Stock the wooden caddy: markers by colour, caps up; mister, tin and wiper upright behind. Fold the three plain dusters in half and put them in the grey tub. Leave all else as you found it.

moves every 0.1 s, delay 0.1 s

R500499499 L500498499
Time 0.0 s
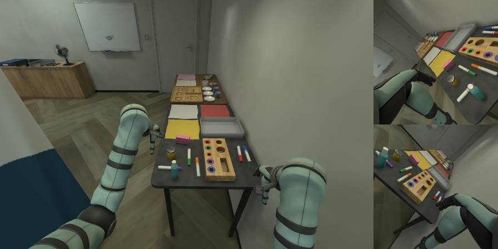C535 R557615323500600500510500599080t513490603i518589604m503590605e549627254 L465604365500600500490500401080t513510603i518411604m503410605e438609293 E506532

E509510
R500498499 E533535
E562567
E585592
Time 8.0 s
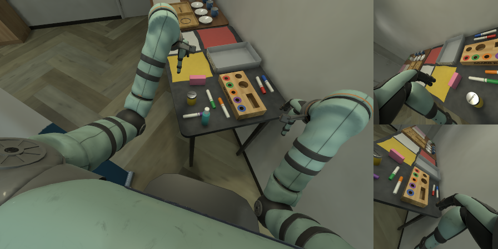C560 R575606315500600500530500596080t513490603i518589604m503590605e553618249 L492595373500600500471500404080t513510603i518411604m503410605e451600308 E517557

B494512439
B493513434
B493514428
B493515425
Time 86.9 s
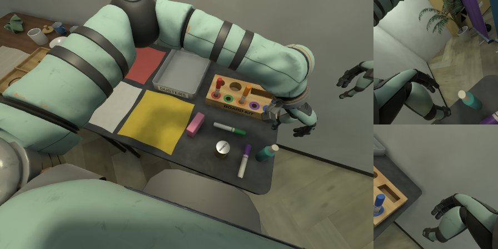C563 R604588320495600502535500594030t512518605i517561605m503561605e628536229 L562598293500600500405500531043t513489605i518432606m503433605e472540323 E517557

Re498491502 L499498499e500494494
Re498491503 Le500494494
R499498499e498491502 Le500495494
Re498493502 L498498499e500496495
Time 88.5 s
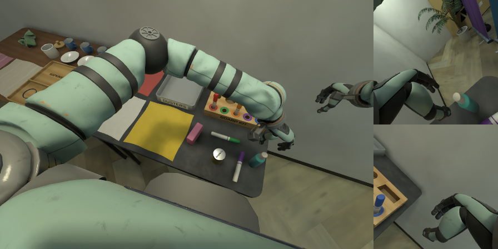C561 R606602325495600502536500593030t512518605i517561605m503561605e629543235 L564617295500600500405500531043t513489605i518432606m503433605e474552324 E517557

L497518489
L497518492
L498516496
L498514499
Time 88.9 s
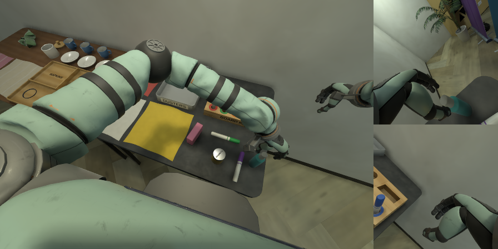C561 R606602325495600502536500593030t512518605i517561605m503561605e629543235 L563626291500600500405500531043t513489605i518432606m503433605e476557322 E517557

L499511499
L499508499
L499505499
hold
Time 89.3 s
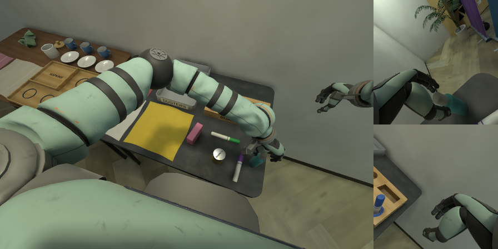C561 R606602325495600502536500593030t512518605i517561605m503561605e629543235 L563631291500600500405500531043t513489605i518432606m503433605e476561321 E517557

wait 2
L498499500t500493500i500505500m501505500
hold
Li500505500m500505500
L499498499t500495500i500506500m500505500
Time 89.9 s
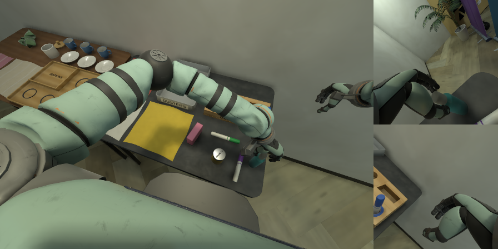C561 R606602325495600502536500593030t512518605i517561605m503561605e629543235 L563632291500600500405500531039t513486605i518435606m503435605e476562321 E517557

Lt500496500i500506500m500505500
Lt500496500i500506500m500505500
Lt500496500i500507500m500505500
Lt500495500i500507500m500505500
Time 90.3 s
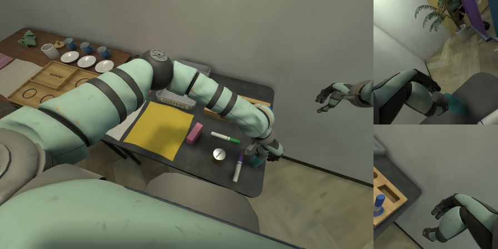C561 R606602325495600502536500593030t512518605i517561605m503561605e629543235 L563632291500600500405500531026t513480605i518442606m504441605e476562321 E517557

Lt500495500i500507500m500505500
Lt500495500i500507500m500505500
Lt500500499i500502499m500505500
Lt500498499i500503499m500501500
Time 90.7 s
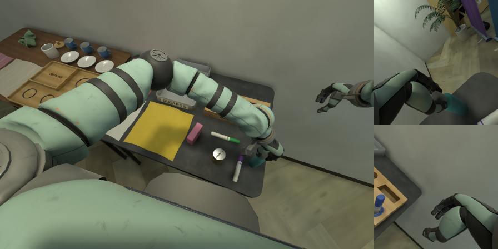C561 R606602325495600502536500593030t512518605i517561605m503561605e629543235 L563631291500600500405500531016t513477605i518448606m504447605e476562321 E517557

Lt500490498i500507498m500501499
Lt501483496i499511497m500502498
Li499510497m500503498
Li499510496m500504498
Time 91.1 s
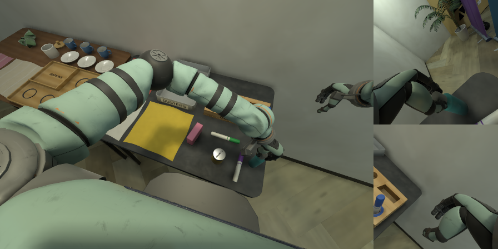C561 R606602325495600502536500593030t512518605i517561605m503561605e629543235 L563631291500600500405500531014t513476605i518450606m503448605e476562321 E517557

Li499511496
hold
hold
L498494499
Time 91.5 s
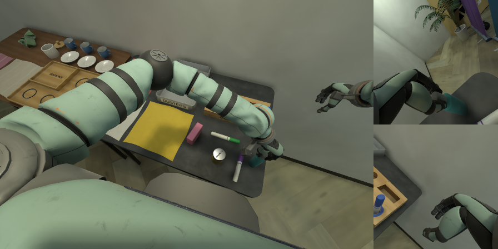C561 R606602325495600502536500593030t512518605i517561605m503561605e629543235 L563631291500600500405500531014t512476605i517450606m503448605e476562321 E517557

L498490500
L498485500
L498481500
L498477500t502485495i500511496
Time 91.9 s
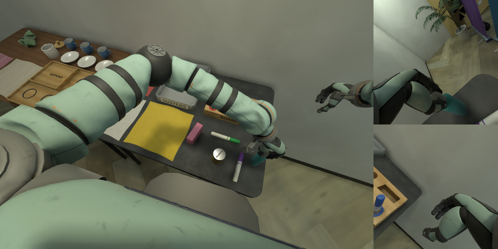C561 R606602325495600502536500593030t512518605i517561605m503561605e629543235 L563627291500600500405500531014t512476605i517450606m503448605e476560322 E517557

L498473500t502483495i500512496m500505499
L498469500t503481494i500513495m500506498
L497465501i499513495
L497462502e496473503
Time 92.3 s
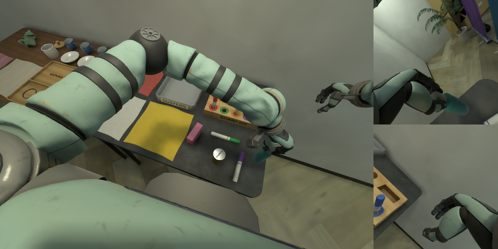C561 R606602325495600502536500593030t512518605i517561605m503561605e629543235 L562615292500600500405500531013t512475605i519450606m503448605e475552324 E517557

L496461503e496473502
L495462507e492477503
L493465513e489482504
L491470521e485487505
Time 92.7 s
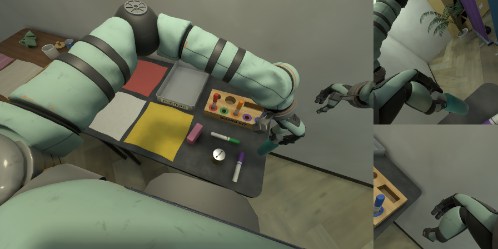C560 R606603325495600502536500593030t512518605i517561605m503561605e629543236 L561599295500600500405500531013t512475605i518450606m503448605e472541325 E517557

L488477527
L487485531
L486491533
L486495535
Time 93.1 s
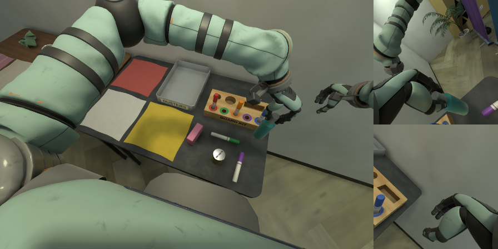C560 R606603325495600502536500593030t512518605i517561605m503561605e629543236 L557592306500600500405500531013t512475605i518450606m503448605e464537328 E517557

L486498536
L486499535
L486498535
L485499535
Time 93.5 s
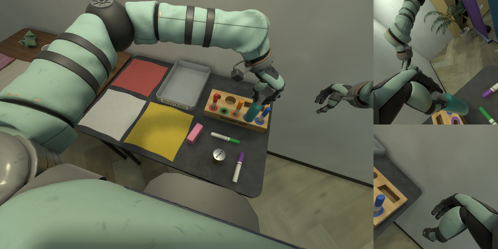C561 R606603325495600502536500593030t512518605i517561605m503561605e629543235 L551591324500600499405500531013t512475605i518450606m503448605e457541330 E517557

R498498499 L486498535
R493500498 L486498535
R486503497 L486498535
R479506496 L485499535
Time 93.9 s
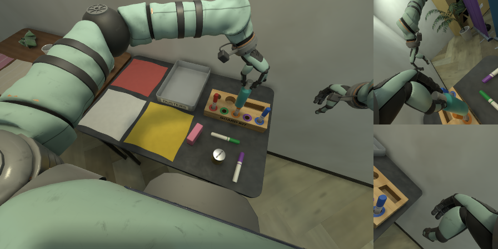C561 R604604325495600502536500593030t512518605i517561605m503561605e629543236 L545591340500600499405500531013t512475605i518450606m503448605e453545330 E517557

R474507495 L485498535
R469509494500500499500 L486498535
R464512493 L486499534
R461513493 L486501534
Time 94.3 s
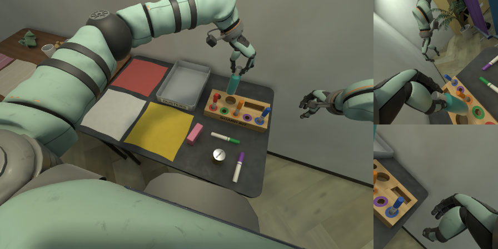C561 R592608323496600502536500593030t512518605i517561605m503561605e628547239 L539591356500600499405500531013t512475605i518450606m503448605e454547330 E517557

R460513493 L487505533501500500500
R460513493 L490512526
R460513492 L492519520
R459513492 L494523512
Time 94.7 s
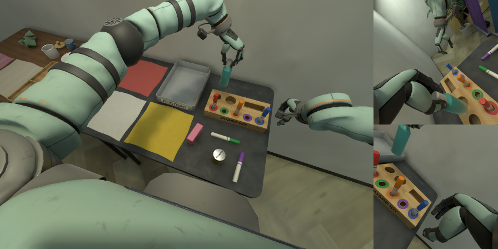C561 R575615320496600502536500593030t512518605i517561605m503561605e625555248 L534595369500600499405500531013t512475605i518450606m503448605e460550329 E517557

R460514493499500499500e482519528 L496525506
R462517493e479521527 L497524502
R464521494e479525522 L498521500
R470526495e480526516 L499518499
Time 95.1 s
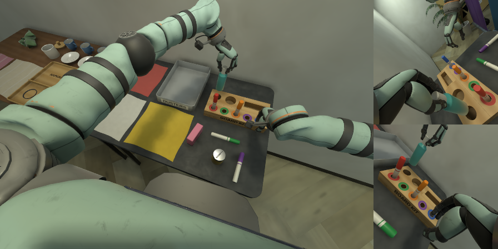C561 R560621317497600501536500593030t512518605i517561605m503561605e618564259 L533605372500600499405500531013t512475605i518450606m503448605e466555327 E517557

R478529496 L499515499
R486529498 L499512499
R492529499 L499511499
R496527500 L499508498
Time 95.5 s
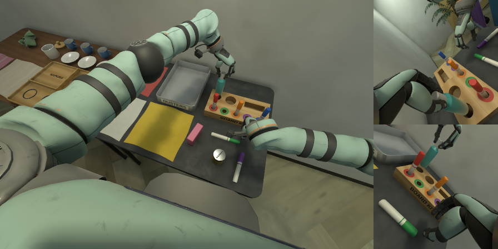C561 R550636316497600501536501593030t512518605i517561605m503561605e610575263 L533614373500600500405500531013t512475605i518450606m503448605e471559324 E517557

R497524500 L498505497
R498519500e494509500 L498502497
R498515499e495506501 L498499497
R498512499
